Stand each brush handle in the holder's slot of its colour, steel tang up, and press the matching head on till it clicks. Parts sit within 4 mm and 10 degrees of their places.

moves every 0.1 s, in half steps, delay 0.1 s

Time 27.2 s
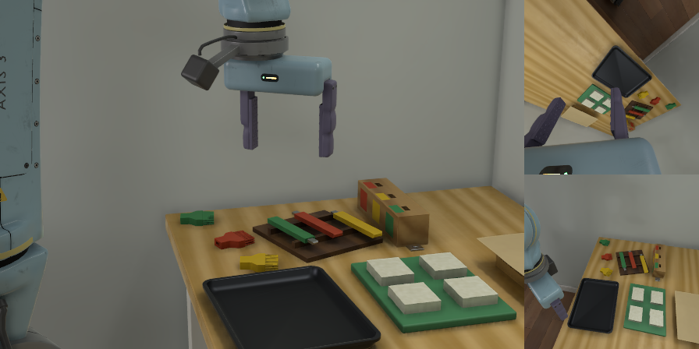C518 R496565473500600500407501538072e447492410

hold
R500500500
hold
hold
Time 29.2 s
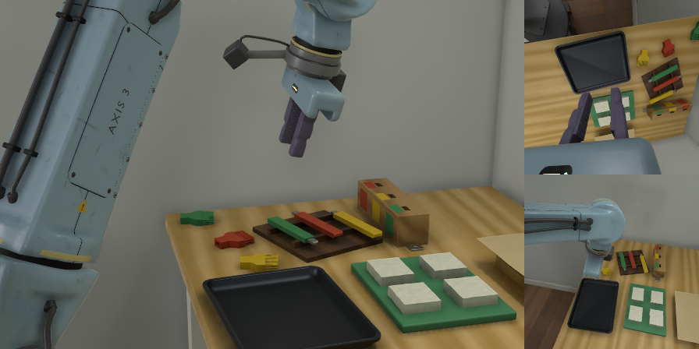C518 R506576516472596510476483596028e474508443

R523534583500536512500
R522536581500536512500
R523540580500536512500
R524542582501536513500
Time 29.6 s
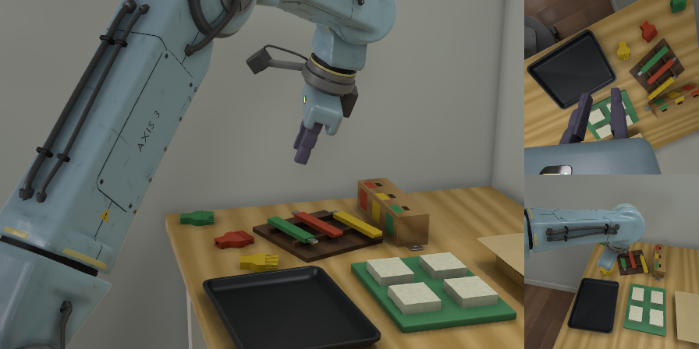C518 R511584534468593518505483598028e481519456

R523542580500536514500
R523542580499536513500
R524542582500536512500
R524544582500536512500
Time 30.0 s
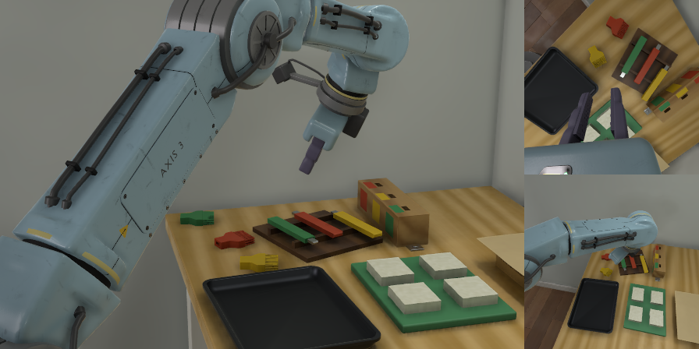C518 R516594552465590526533486593028e487534469

R524544575500536512500
R521542570500536512500
R519540562500538512500
R518540553500536512500
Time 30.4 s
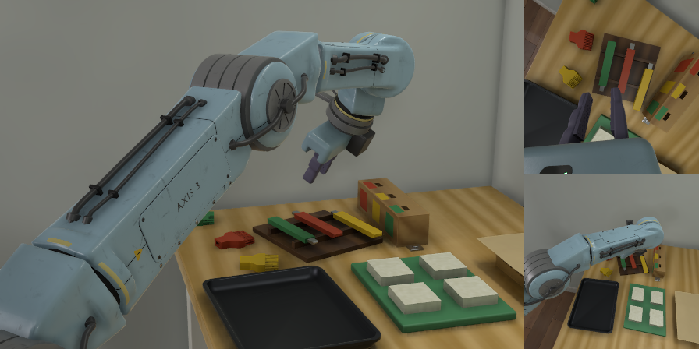C518 R520603568466587535558491581028e492553481

R517536544501536513500
R514534536501536513500
R509528525501530509500
R506524517500524507500
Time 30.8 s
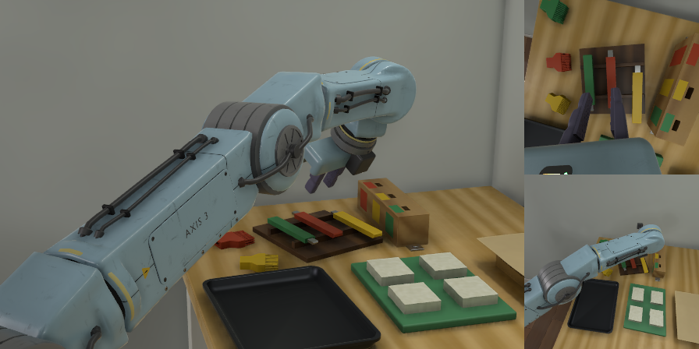C518 R523612577468584544578497562028e494568485

R505520508499516506500
R502516503499510503500
R500510500
R500506500
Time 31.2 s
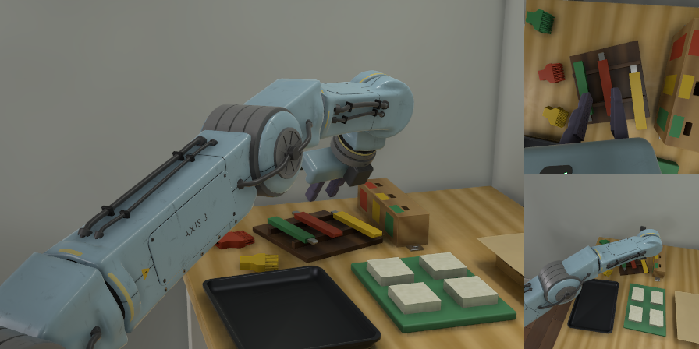C518 R523616578471583547585500553028e494569486

R500504500
hold
hold
hold
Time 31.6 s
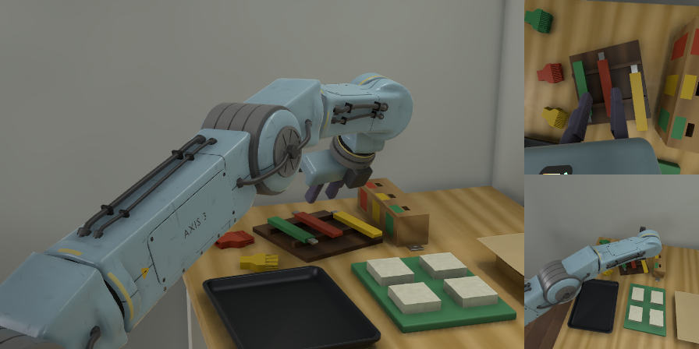C518 R523616578471583547585500553028e494568486

R501512497
R501522497
R501528497
R501530497499500498500
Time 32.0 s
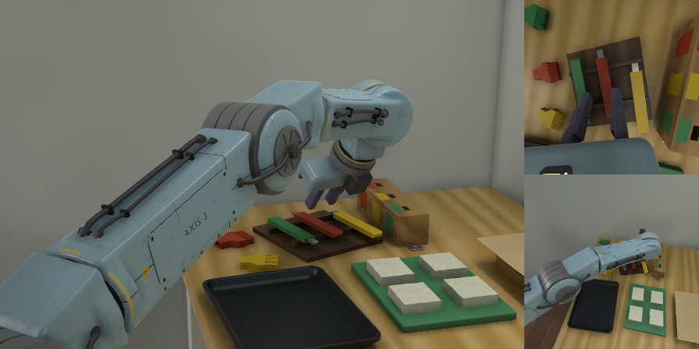C518 R523619578471583547585500553028e494568486

R502530499
R500528500
R500524500
R499518498
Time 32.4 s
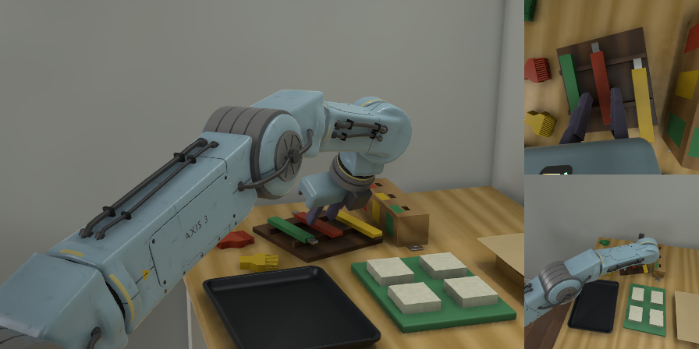C518 R523626578471584547585499553028e494570486

hold
R497502499
hold
R497500499500500500471
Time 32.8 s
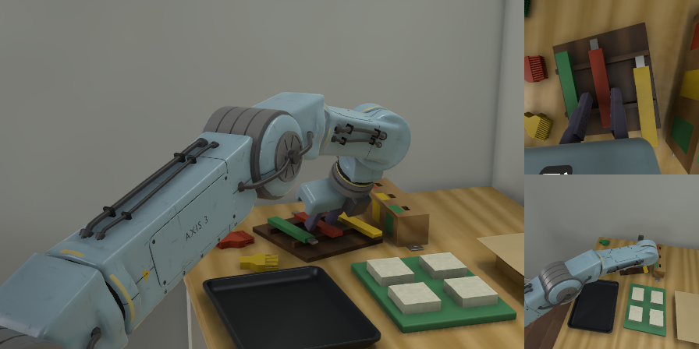C518 R523628577471584547585499553028e494569486

hold
hold
hold
hold
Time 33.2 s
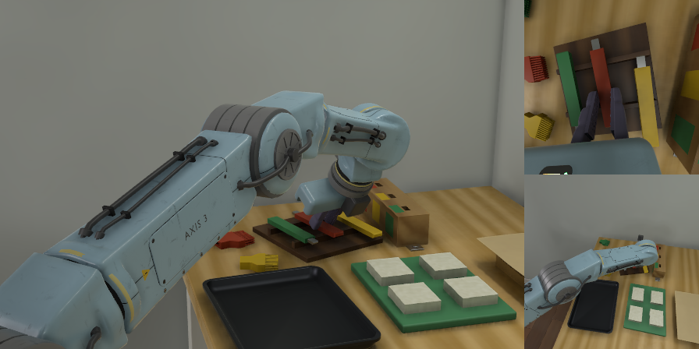C518 R523627577471584547585499553018e494569486

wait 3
R500498500
R499494498500502500500
R490488495500504500500
R476486492500506500500
R456486483500506500500e481426481
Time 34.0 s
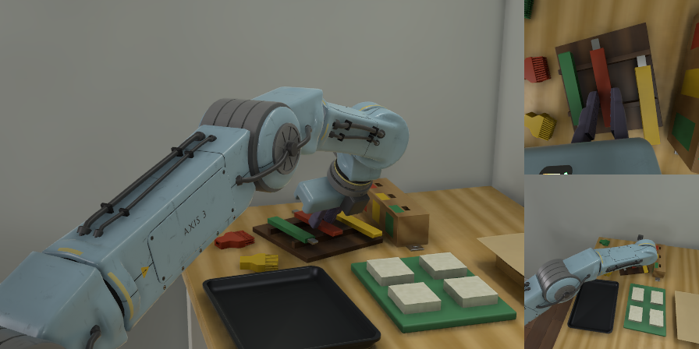C518 R522626577472583547586499552017e493566486

R439490475500504500500e472416475
R423490466500504500500
R412494464500506500500
R407494460500506500500
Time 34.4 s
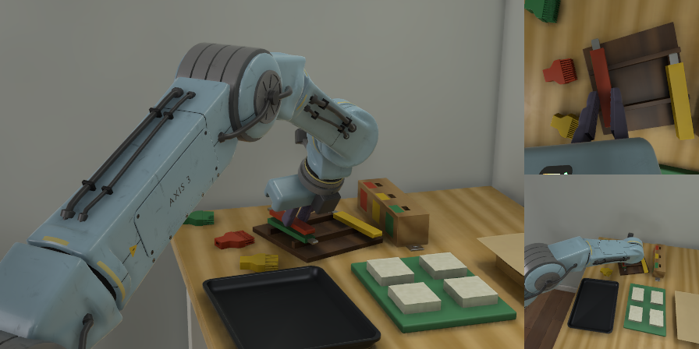C518 R507624571474583549588499548017e484543479

R407498460498504501500
R408502462498504501500
R418506465498506501500
R434514471
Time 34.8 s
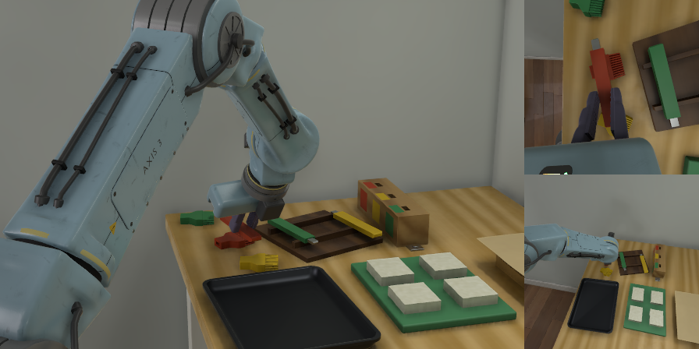C518 R490623563476583550589499545017e477533475

R447522477500504500500
R468526487
R485524495
R497516499
